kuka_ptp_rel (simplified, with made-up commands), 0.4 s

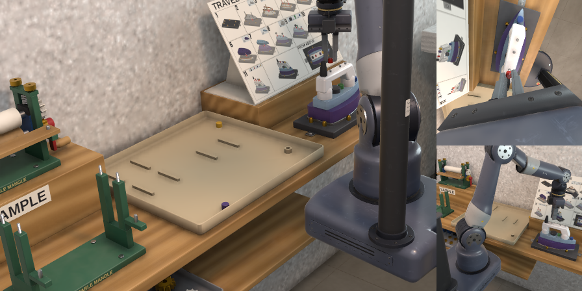R joints 35 26 81 0 73 20, 425 -256 194, -1 1 -100, -82 -57 0, 13. Torso joints 512. Base. Camera -758 1189 850, 68 -59 -44, -68 -73 -8

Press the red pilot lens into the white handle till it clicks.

PTP_REL {A1 0.00, A2 0.30, A3 0.68, A4 0.00, A5 -0.97, A6 0.00}
GRIP(0.0)
